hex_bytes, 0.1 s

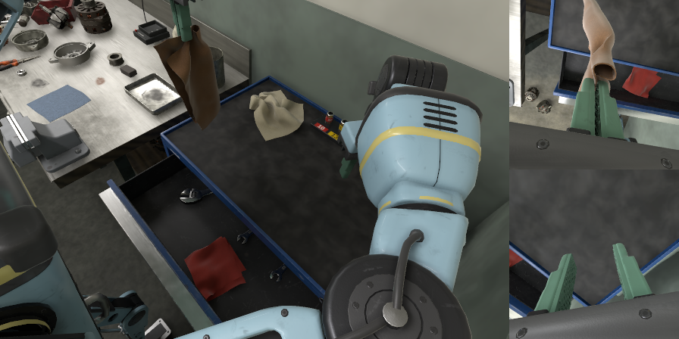R 206 439 358, -3 99 10, 98 1 18, 40. L -137 282 579, 0 100 0, 67 1 -74, 2. Base. Camera 761, 1 78 63, 100 -1 0

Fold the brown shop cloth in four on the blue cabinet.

800800800800800800A2987975D835800800800FFF800800800
